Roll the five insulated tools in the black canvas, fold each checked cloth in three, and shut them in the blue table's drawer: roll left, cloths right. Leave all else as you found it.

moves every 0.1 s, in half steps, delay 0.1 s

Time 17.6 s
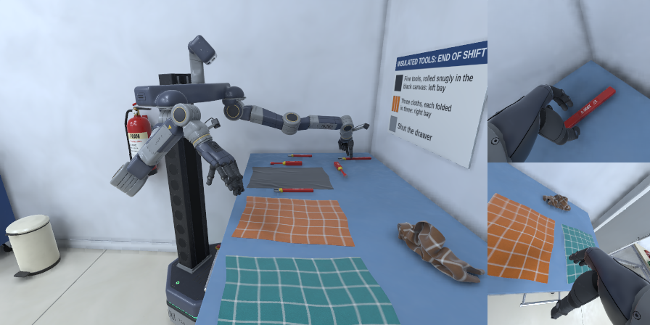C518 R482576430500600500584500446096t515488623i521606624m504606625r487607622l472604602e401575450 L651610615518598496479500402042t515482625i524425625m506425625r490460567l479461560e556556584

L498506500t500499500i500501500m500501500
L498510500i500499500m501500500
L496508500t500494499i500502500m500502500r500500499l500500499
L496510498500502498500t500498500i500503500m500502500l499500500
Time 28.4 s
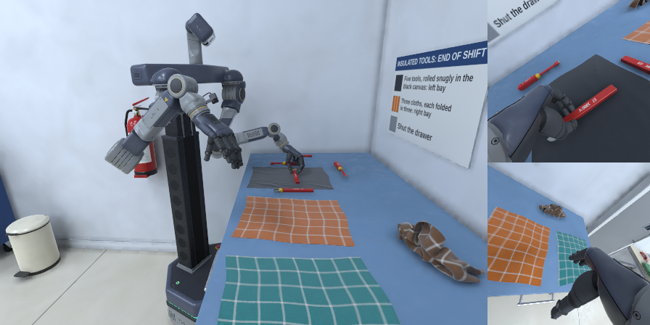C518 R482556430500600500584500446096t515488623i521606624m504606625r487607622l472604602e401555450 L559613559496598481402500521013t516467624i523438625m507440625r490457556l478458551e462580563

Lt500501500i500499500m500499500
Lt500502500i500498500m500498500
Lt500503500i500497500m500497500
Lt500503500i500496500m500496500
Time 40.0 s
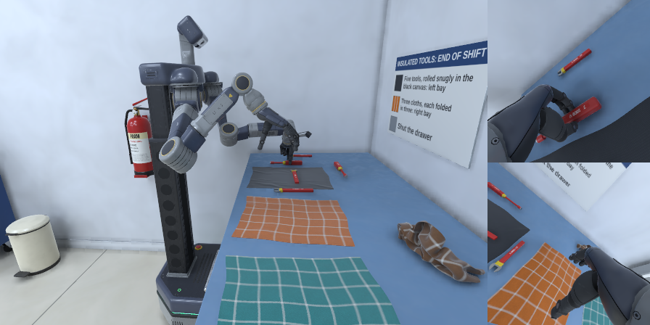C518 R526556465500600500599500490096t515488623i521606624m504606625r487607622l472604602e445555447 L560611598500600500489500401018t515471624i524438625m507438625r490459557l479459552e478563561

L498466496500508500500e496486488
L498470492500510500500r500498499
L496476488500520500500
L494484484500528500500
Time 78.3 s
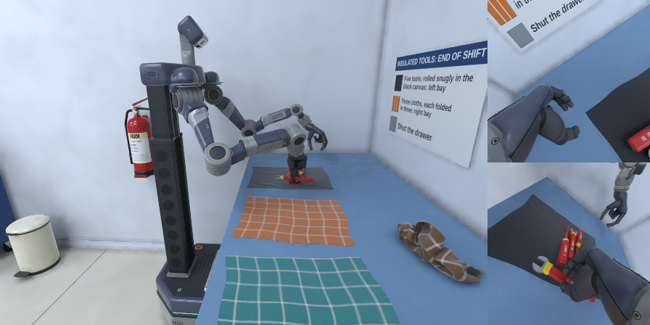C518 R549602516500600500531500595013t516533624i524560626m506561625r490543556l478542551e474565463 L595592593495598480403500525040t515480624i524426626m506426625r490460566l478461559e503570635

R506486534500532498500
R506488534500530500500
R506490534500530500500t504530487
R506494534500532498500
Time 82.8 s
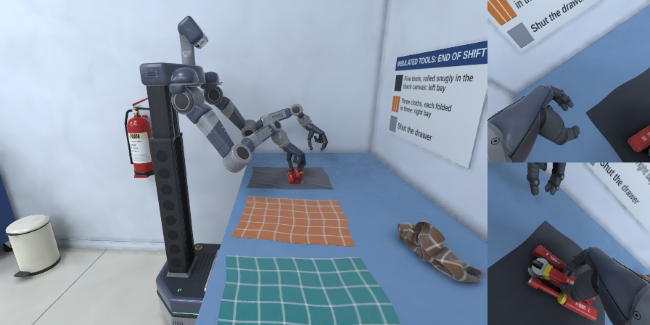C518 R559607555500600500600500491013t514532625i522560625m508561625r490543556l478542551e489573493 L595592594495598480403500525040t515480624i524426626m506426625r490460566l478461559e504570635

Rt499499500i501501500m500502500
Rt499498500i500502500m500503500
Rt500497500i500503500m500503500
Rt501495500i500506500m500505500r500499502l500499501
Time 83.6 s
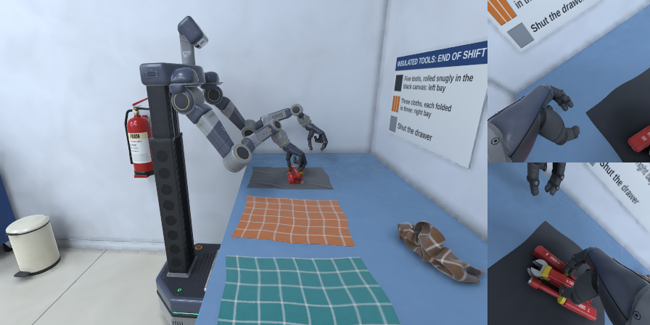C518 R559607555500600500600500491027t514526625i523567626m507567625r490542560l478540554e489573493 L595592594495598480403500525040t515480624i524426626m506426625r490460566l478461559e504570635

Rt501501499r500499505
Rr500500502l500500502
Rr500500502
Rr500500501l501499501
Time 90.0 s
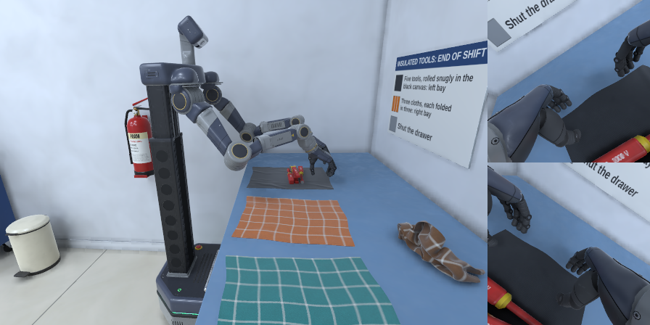C518 R584605531500598518600500499051t515512625i521579625m504579625r488579621l472580609e490568483 L592605572495598481402500522051t515487624i521421625m504421625r488421621l472419609e502574626

R506506492t500504500i500497500m500497500r500497500l500498500 L496506488502498500500t500496500i500503500m500503500r500503500l500503500
R504504494t500505500 L496504492t500496500i500502500m500501500
Rt500507499i500497500m500498500l500499500 L498502496t501488498i500507499m500503499l500501500
Rt500502500i501500500m500499500 L498500498t500498500i500501500m500501500
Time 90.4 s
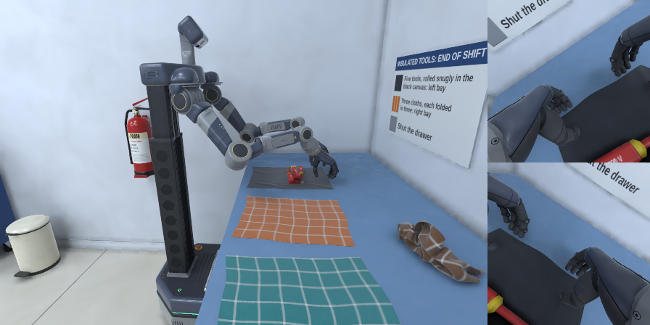C518 R587607529500598519600500499042t515517625i521575625m504575625r488575621l472578609e491568483 L591607569496598482402499521042t515482624i521426625m504425625r488425621l472423609e502574624

Rm500501500 Lt500502500i500498500
Ri500501500m500501500
hold
hold
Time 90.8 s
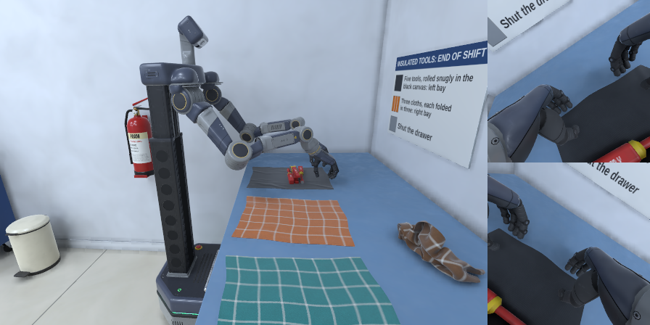C518 R587607529500598519600500499040t515519625i521574625m504575625r488575621l472577609e491568483 L592607569496598482402499521039t515480624i521426625m504426625r488425621l472423609e502574624

R496502498500498500500 L496502502500500498500
R496506498498498498500 L496506502502502498500
R494512496496498498500 L494510504504502496500
R492514496494496496500 L494514504504502496500
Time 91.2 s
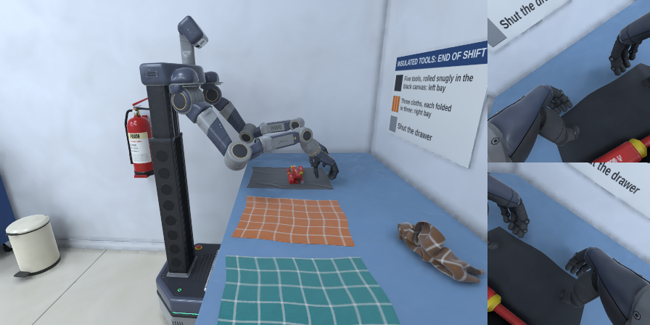C518 R586608529501598518600499500040t515519625i521574625m504575625r488575621l472577609e490568483 L591608569497598483402500522040t515480624i521426625m504426625r488425621l472423609e502574624

R492516496492496496500 L494518504506504496500
R492516498492496496500 L494518504506504494500
R494514500 L496514502504502496500
R498512500498500498500 L498512502
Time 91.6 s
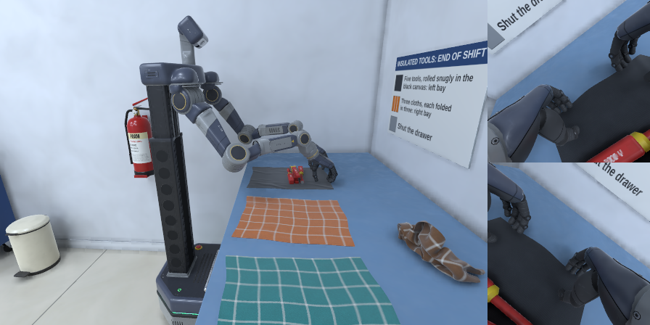C518 R585612528503599513600497503040t515519625i521574625m504575625r488575621l472577609e488570483 L590612570500599487403503524040t515480624i521426625m504426625r488425621l472423609e500576624

R498510500 L498508502
R498506502 L498506500
R498502500 L498502500500500498500
hold
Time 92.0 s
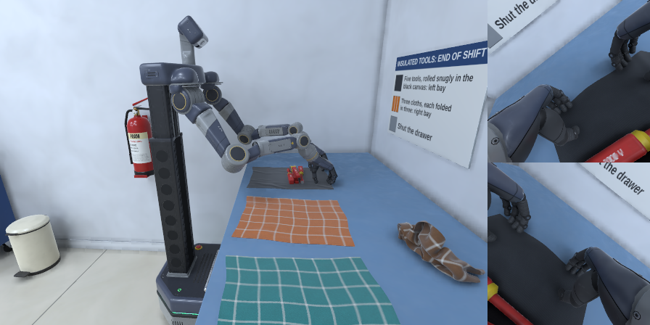C518 R585614528503599512600496503040t515519625i521574625m504575625r488575621l472577609e488570484 L591614570500599487403503524040t515481624i521426625m504426625r488425621l472423609e499576624

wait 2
Lt500501501
Rt500505500i500497500m500496500r500496500l500496500 Lt500497500i500503500m500504500r500504500l500504500
R496502500i500496500m500495500r500495500 L496502502t500496500i500504500m500505500
R492502500t500505500i500496500m500495500r500495500l500496500 L492504502t500495500i500504500m500505500r500504500l500505500
R492502500t500505500i500496500m500495500r500495500l500495500 L492504502i500504500m500505500r500504500l500505500
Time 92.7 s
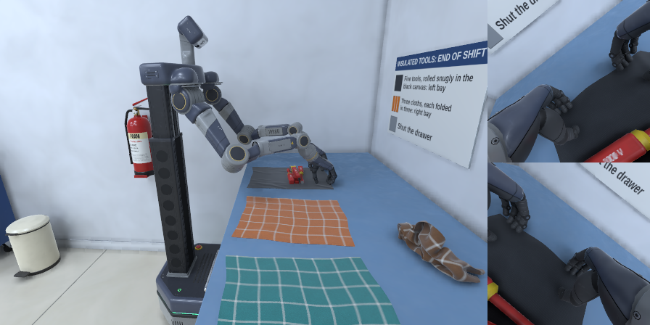C518 R585614528503599512600496503035t515522625i521572625m504571625r488572621l472574609e487571484 L590614570500599487403504524035t515479624i521428625m504429625r488428621l472426609e499577624

R492502500t500505500i500496500m500495500r500495500l500495500 L492504502t500496500i500504500m500505500r500504500l500505500
R492502500t499505500i500496500m500495500r500495500l500495500 L492504502t500496500i500504500m500505500r500504500l500505500
R492502500t499505500i500496500m500495500r500495500l500495500 L492504502t500496500i500504500m500505500r500504500l500506500
R492502500t500505500i500496500m500495500r500495500l501494500 L492502502t500496500i500504500m500505500r500504500l500506500
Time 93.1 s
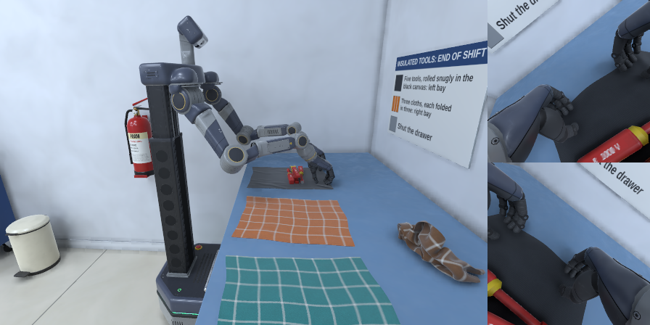C518 R583614528503599512600496503023t515528625i521567625m504565625r488565621l472568609e486571483 L589614570501599487403504524025t515474624i521433625m504436625r488433621l472432609e498577625

R492502500t500505500i500496500m500495500r500495500l501494500 L490502502t500496500i500504500m500505500r500504500l501506500
R492502500t500505500i500496500m500495500r500495500l500494500 L490504502t500496500i500504500m500505500r500504500l501506500
R492502500t500506500i500496500m500495500r500495500l500494500 L492502502t500496500i500504500m500505500r500504500l500506500
R490502500t500506500i500496500m500495500r500495500l500494500 L492502502t500496500i500504500m500504500r500504500l500506500
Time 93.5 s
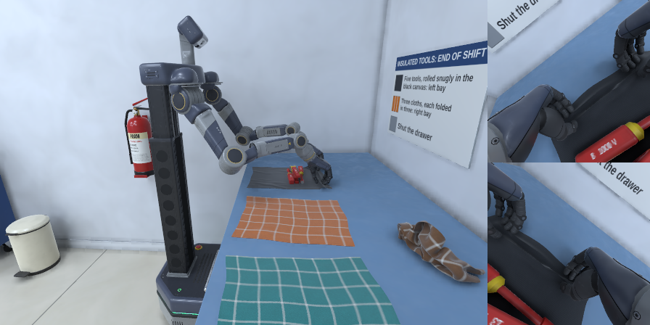C518 R582614528503599512600496503012t515533625i521562625m504559625r488559622l472561610e485572483 L588614571501599487403504524014t515469624i521438625m504442625r488438621l473440609e496578625

R490502500t500506499i500495500m500495500r500495500l500494500e498498494 L492502502t500496500i500504500m500504500r500504500l500506500
R492502500t500506499i500495500m500495500r500495500l500494500 L490502502t499496500i500504500m500504500r500504500l500506500
R492502498t500506500i500495500m500495500r500495500l500494500 L490502502t499496500i500504500m500504500r500504500l500505500
Ri500495500m500495500r500495500 Lt500496500i500504500m500504500r500504500
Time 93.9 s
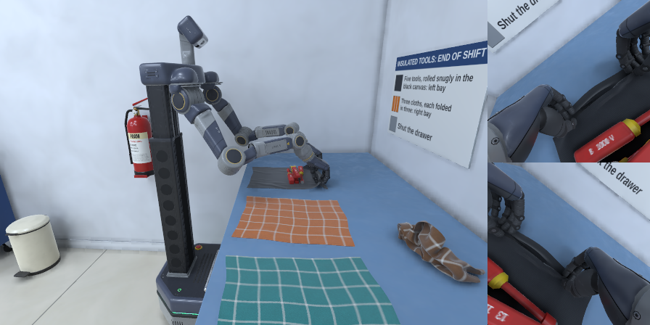C518 R581614528503599512600496503000t516540624i521556625m504552625r488552622l472553610e484572482 L586614571501599487403504524004t515464624i521443625m504447625r488444621l472448610e495579625

Rt499506500i500494500m500495500r500496500 Lt500496500i500505500m500504500r500505500
Rt499504499i500493498 Lt500496500i500505500m500504500r500505500
Rt500505498i500496499m500498499 Lt500495500i500505499m500503500r500505500
Rt501519494i499489496m501494497 Lt500494500i500505499r500504500
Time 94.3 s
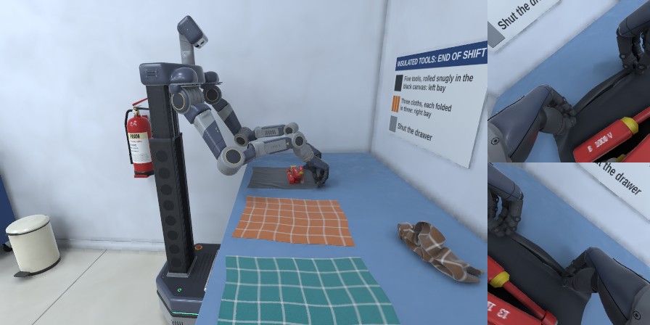C518 R580613528504599512600496503000t515540626i521553626m504550627r488547622l472549610e484573482 L586614571501599487403504524000t515461625i521448626m504451625r488449622l472451610e495579625

Rt503530488i498484493m501491495 Lt500493499i500504499m500501500
Rt504538483i498480491m501489494 Lt500491497m500502499
Ri498479491 Lt502480492i499511496m501506497
Lt503470485i498516493m501509495
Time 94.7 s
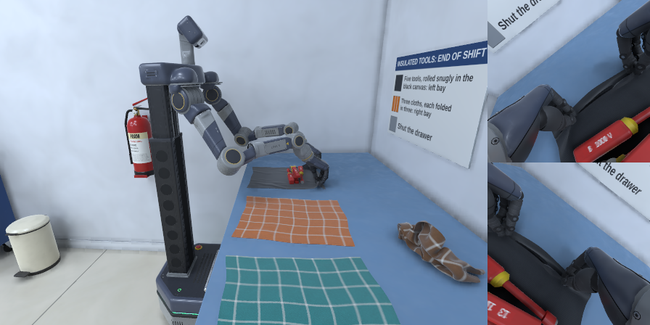C518 R580613528504599513600496503000t515543625i520554626m504549626r488547622l472549610e484573482 L586613571501599487403504524000t515459626i521450626m504451626r487453622l472451610e495579625

R496502500 L498502502t504468483i497517492m501510495
R496500500 L496498502e506496506
R496494500 L496494502t505471485
R496488498t503534483 L496488500i496517492
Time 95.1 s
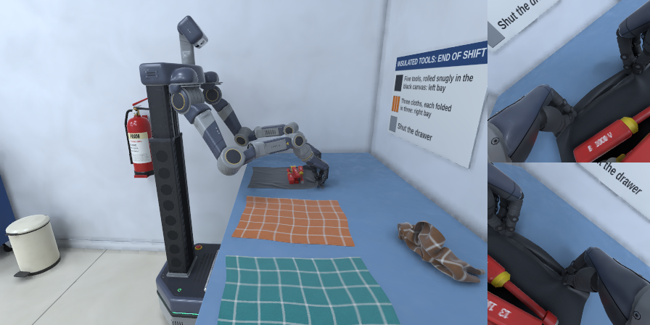C518 R580613528503599512600496503000t516545625i522554627m504549626r488547622l472549610e484573482 L586614571500599487403504524000t514454623i523450625m505453625r488453622l472451610e495579626

R494482500 L494484500t504473486
R490480502 L492480500
R488480502 L490480500
R488480502 L490480500
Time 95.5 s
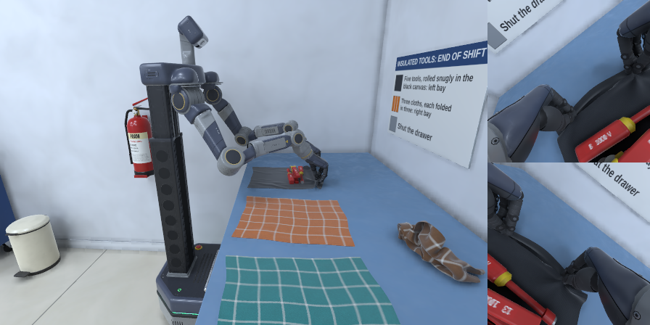C518 R579611528503599512600496503000t516546625i522555627m504549626r488547622l472549610e483573482 L585611571500599487403504524000t515453623i523449626m505454625r488453622l472451610e495579627

R488482502 L488482502
R488484502 L488484502t500504501i498501499m499496500r500496500l500496500
R486486502 L486484500
R484486502 L484486500t501498499i498505498m499498500
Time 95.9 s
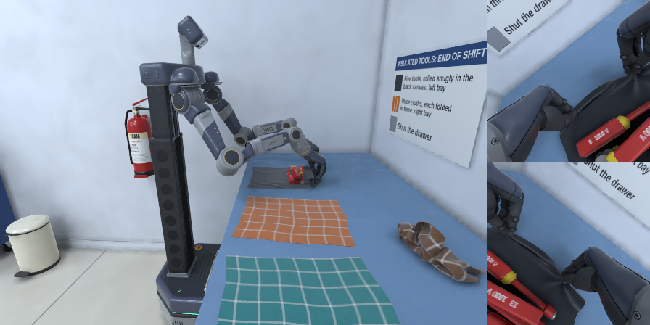C518 R577607528503599512600496503000t517547625i522556627m503549626r488547622l472549610e482573481 L583607571501599487403504524000t515453623i522448626m505453625r488452621l472450610e494579627

R480488502 L484486502t502483493i498513495m500503498
R478488502 L482488502t502488495i499511496m500502499
R482490502 L484490502t501498499i500506498m500499500
R482492502 L486490502t501503500i501504499m500498501
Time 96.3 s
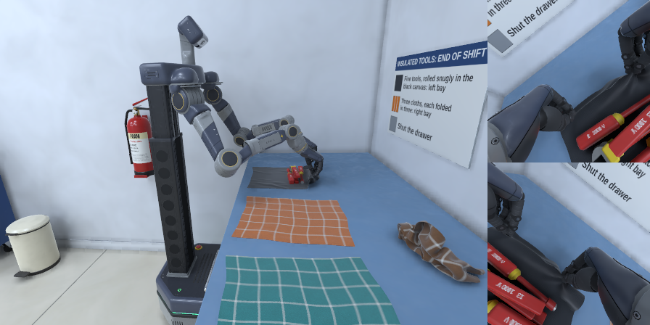C518 R573604529504599512600496503000t517547624i522556627m503548626r488547622l472549610e481574480 L579604572501599487403504524000t514452623i521446626m504452624r487449622l472447610e493580627

R486494502 L488492502t500502500
R490496500 L490496502
R494496500 L494498502t500499500
hold
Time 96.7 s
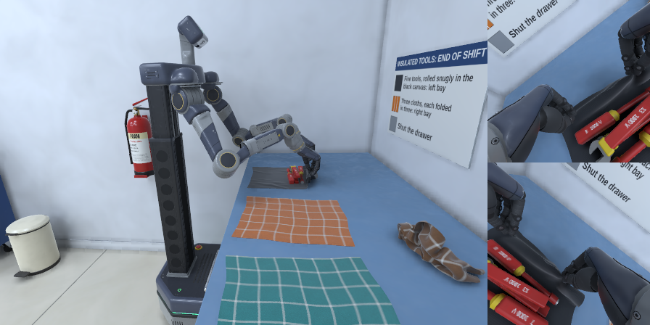C518 R571603529503599512600496503000t517547624i522556627m503548626r488547622l472549610e479575480 L577603572501599487403504524000t515455623i523447626m504451625r487449622l472447610e491581628

Lt500500499i499503499
Lm499498501
hold
hold
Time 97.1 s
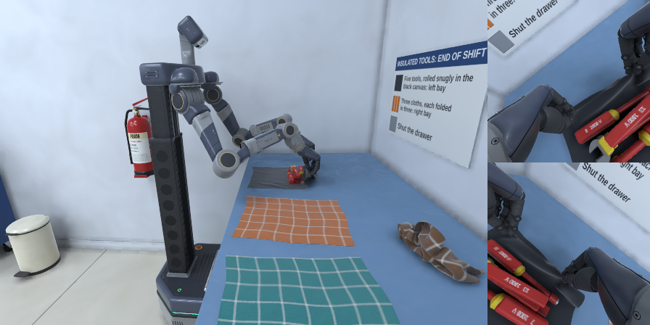C518 R571603529503599512600496503000t517547624i522556627m503548626r488547622l472549610e479575480 L577603572500599487403504524000t515455623i522447626m504451625r487449622l472447610e491581628

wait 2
Lm501500499
hold
Lm501501500
Lm500501500
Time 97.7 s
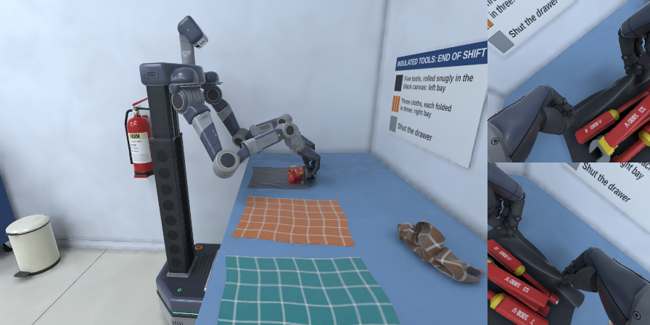C518 R571603529503599512600496503000t516548624i522556627m503548626r488547622l472549610e479575480 L577603572500599487403504524000t514456623i522448626m504449625r487449622l472447610e491581628

hold
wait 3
Lm501501499
hold
hold
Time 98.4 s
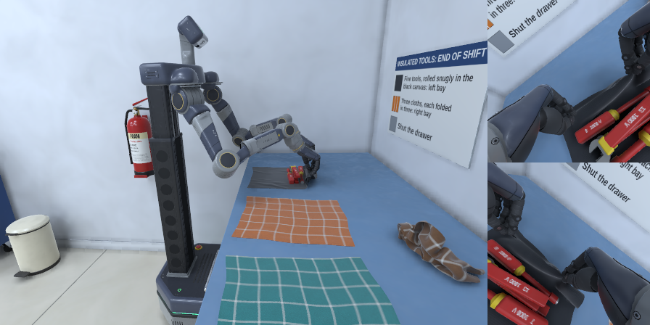C518 R571602529503599512600496503000t516547624i522556627m503548626r488547622l472549610e479575480 L577603572500599487403504524000t514456623i522448626m504450625r487449622l472447610e491581628

hold
hold
hold
hold
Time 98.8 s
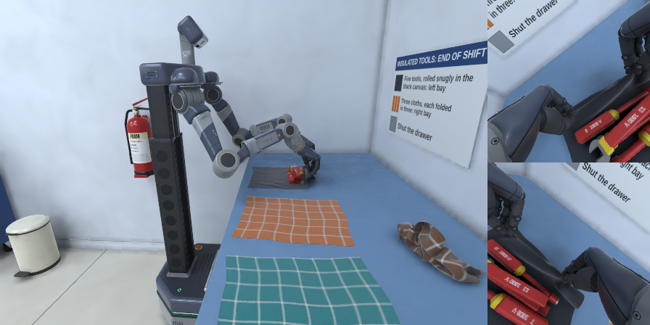C518 R571603529503599512600496503000t516548624i522556627m503548626r488547622l472549610e479575480 L577603572500599487403504524000t514457623i522448626m504450625r487449622l472447610e491581628

hold
hold
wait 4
Lt500498500
hold
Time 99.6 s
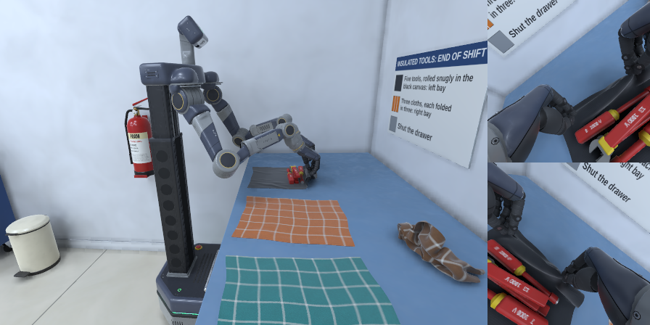C518 R571602529503599512600496503000t516548624i522556627m503548626r488547622l472549610e479575480 L577603572500599487403504524000t514457623i522448626m504450625r487449622l472447610e491581628

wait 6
L500500500
hold
L502502502t500501500i500500499m499500500r500498500l500498500
L504504504502498500500t500505500i501494501m500497500r500496500l500496500
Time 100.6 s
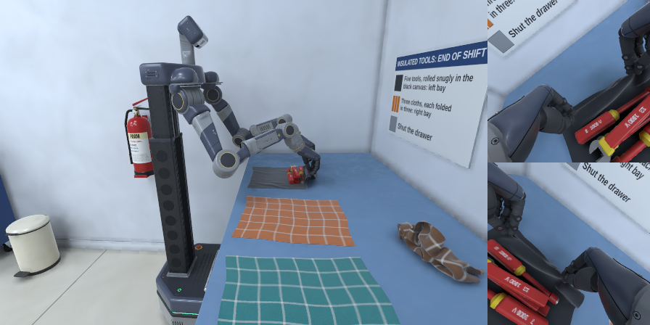C518 R571603529503599512600496503000t516548624i522556627m503548626r488547622l472549610e479575480 L577603572500599487403504524000t514456623i522448626m504449625r487449622l472447610e492581628

L506504504t500511500i500493500m500493500r500492500l500492500
L508504504502498500500t500508501m500494500r500495500l500495500
L508504504502498500500t500509501i499493500m500492501r500492500l500494500
L508506504502498500500l501495500
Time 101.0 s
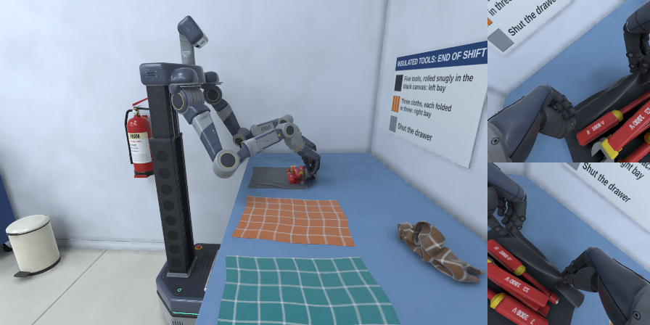C518 R571603529503599512600496503000t516548624i522556627m503548626r488547622l472549610e479575480 L579604573500599489403503523007t514465623i522442626m504444625r488443621l472440610e492580627

L508506504502498500500t501506500i500494500m500494500r500494500l501493500
L508504504502496500500t501503500i500498499l500496500
L506504504t501504500i500496499m500495499r500495500l500495500
L506506504502498500500m500496500
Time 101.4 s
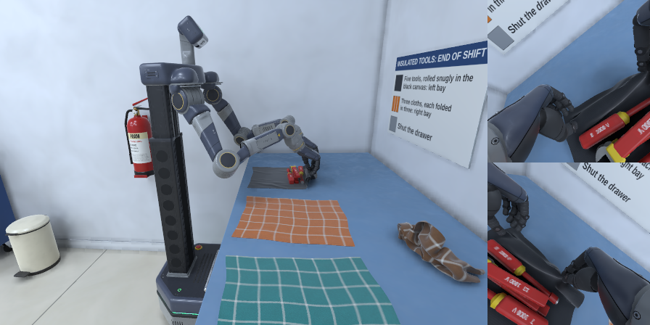C518 R571603529503599512600496503000t516548624i522556627m503548626r488547622l472549610e479575480 L581606574500600490402502521021t515471624i522435626m504436625r487436621l473434610e494580627

L508506504502498500500t500504500i499495500m500495500r500495500l500495500
L508506504t500504500i499496500m500496500r500496500l500496500
L508504506502498500500t500505500i500496500m500495500r500495500l500495500
L508504504502496500500i500496500m500496500l500496500
